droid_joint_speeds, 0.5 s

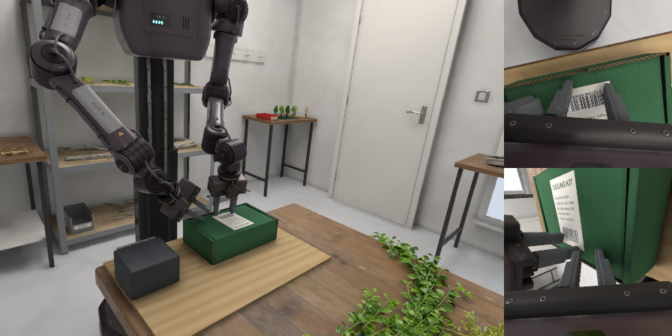R joints 39 21 -96 58 -27 23 105, 358 32 101, -14 76 -64, 15 -62 -77, 19. L joints -2 -7 -20 72 43 -83 154, 341 109 94, -23 3 -97, 8 100 1, 43. Torso joints 943. Base. Camera 1177 -292 517, -82 49 -29, 49 87 7

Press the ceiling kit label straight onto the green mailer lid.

[0.00, -0.01, 0.00, -0.01, 0.00, 0.01, 0.00, 0.82, 0.11, -0.02, 0.06, -0.12, -0.03, 0.00, -0.01, 0.62, 0.000, 0.000, 0.000, 0.000]
